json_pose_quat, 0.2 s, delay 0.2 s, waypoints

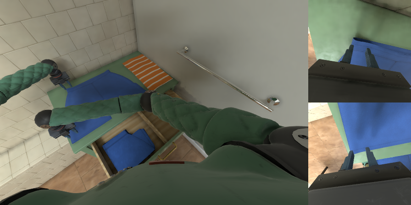R 484 430 881, -1 0 -100, 47 -88 0, 36. L 914 538 866, 0 0 -100, 48 -88 0, 36. Base. Camera 136 -5 1604, 54 -13 -83, -21 -98 1
{"right": {"position": [0.484, 0.430, 0.881], "rotation": [0.001, 0.970, 0.244, -0.003], "gripper": 0.036}, "left": {"position": [0.914, 0.538, 0.866], "rotation": [0.000, -0.969, -0.246, 0.000], "gripper": 0.036}, "base": [0.000, 0.000, 0.000]}

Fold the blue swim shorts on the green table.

{"right": {"position": [0.484, 0.439, 0.864], "rotation": [-0.002, 0.970, 0.244, 0.000]}, "left": {"position": [0.913, 0.538, 0.863], "rotation": [-0.004, -0.971, -0.240, 0.003], "gripper": 0.037}}
